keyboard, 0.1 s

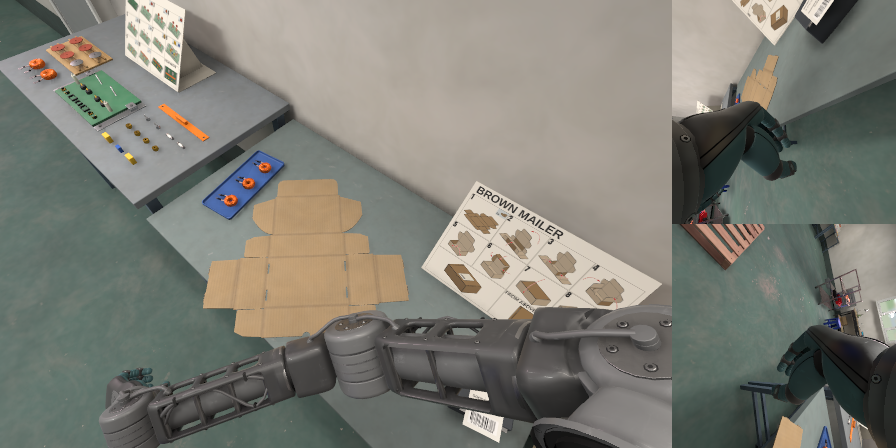R -376 756 107, 12 88 45, -99 11 5, 22, tips 15 26 124, 21 63 126, 4 64 125, -12 64 122. L 38 757 -114, -47 88 0, -19 -10 -98, 23, tips 16 -26 124, 21 -63 126, 4 -64 125, -12 -64 122. Base. Head -49 56. Camera 1673, 0 83 56, 100 0 0

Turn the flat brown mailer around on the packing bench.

R> x8 thumb 0 1 0 index 0 -2 0 middle 0 -2 0 ring 0 -2 0 L> x8 thumb -1 -1 0 index 0 2 0 middle 0 2 0 ring 0 2 0
